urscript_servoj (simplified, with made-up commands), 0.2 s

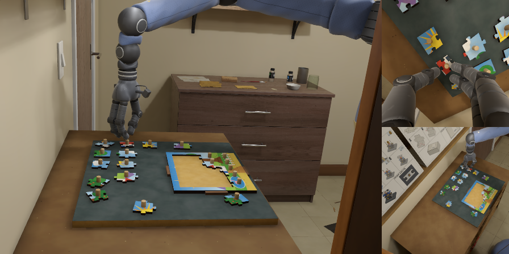R joints 102 39 -117 86 -72 11 80, 863 -323 68, 0 0 -100, 55 83 0, 23, tips 0 -23 176, 15 22 178, -15 21 178. Torso joints 725. Base. Camera 784 990 510, -10 -95 -30, -99 8 7
servoj([1.7874, 0.6738, -2.0353, 1.5000, -1.2553, 0.1853, 1.4049])
rq_move(217)
set_thumb([0.000, -0.023, 0.176])
set_index([0.015, 0.022, 0.178])
set_middle([-0.015, 0.021, 0.178])
set_torso([0.725])
set_base([0.000, 0.000, 0.0000])

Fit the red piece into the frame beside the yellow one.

servoj([1.7807, 0.6717, -2.0352, 1.4958, -1.2508, 0.1819, 1.4037])
rq_move(231)
set_thumb([0.000, -0.019, 0.176])
set_index([0.015, 0.017, 0.178])
set_middle([-0.015, 0.016, 0.178])
